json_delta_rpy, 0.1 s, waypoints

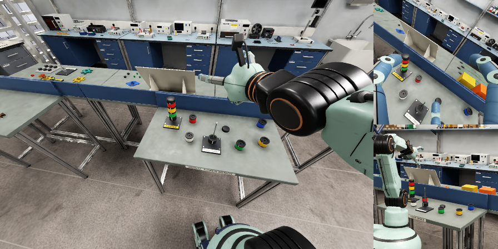R 389 13 1312, 94 1 -35, -3 -99 -12, 126, tips 0 -71 147, 62 35 147, -62 35 147. Base. Camera 52 195 1501, 66 -13 -74, -19 -98 0

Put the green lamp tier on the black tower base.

{"arm": {"position": {"x": 2.1, "y": -34.4, "z": 1.1}, "rotation": {"roll": -18.0, "pitch": 9.1, "yaw": -5.8}, "grip": 0.69, "thumb": {"thumb_x": 0.0, "thumb_y": 10.2, "thumb_z": -0.4}, "index": {"index_x": -15.0, "index_y": -8.8, "index_z": -0.4}, "middle": {"middle_x": 15.0, "middle_y": -8.8, "middle_z": -0.4}}, "base": {"forward": 0.3, "left": 0.4, "turn_left": 0.0}}
